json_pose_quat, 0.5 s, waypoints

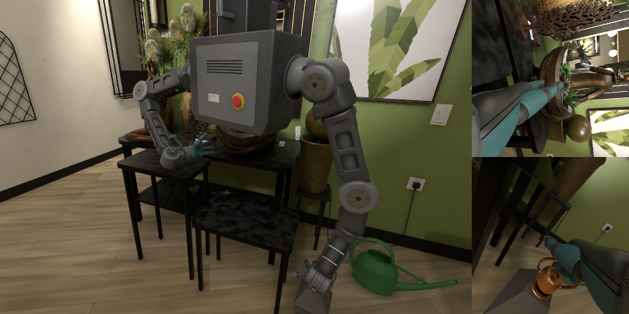R 178 -290 329, 20 4 -98, 94 26 20, 0, tips 62 97 79, 22 55 82, 5 56 85, -12 53 82. L 94 244 844, 76 -58 29, -65 -65 39, 48, tips 69 -88 87, 34 -145 95, 6 -157 97, -23 -147 94. Base. Camera -571 -497 1168, 69 63 -37, 68 -73 2
{"right": {"position": [0.178, -0.290, 0.329], "rotation": [0.065, 0.602, 0.792, 0.077], "gripper": 0.000, "thumb": [0.062, 0.097, 0.079], "index": [0.022, 0.055, 0.082], "middle": [0.005, 0.056, 0.085], "ring": [-0.012, 0.053, 0.082]}, "left": {"position": [0.094, 0.244, 0.844], "rotation": [0.412, 0.593, -0.070, 0.688], "gripper": 0.048, "thumb": [0.069, -0.088, 0.087], "index": [0.034, -0.145, 0.095], "middle": [0.006, -0.157, 0.097], "ring": [-0.023, -0.147, 0.094]}, "base": [0.000, 0.000, 0.000]}

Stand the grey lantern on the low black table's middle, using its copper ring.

{"right": {"position": [0.186, -0.288, 0.329], "rotation": [0.066, 0.601, 0.793, 0.078], "thumb": [0.055, 0.100, 0.078], "index": [0.022, 0.053, 0.077], "middle": [0.005, 0.053, 0.079], "ring": [-0.012, 0.051, 0.077]}, "left": {"index": [0.034, -0.146, 0.093], "middle": [0.006, -0.157, 0.098], "ring": [-0.023, -0.148, 0.094]}}
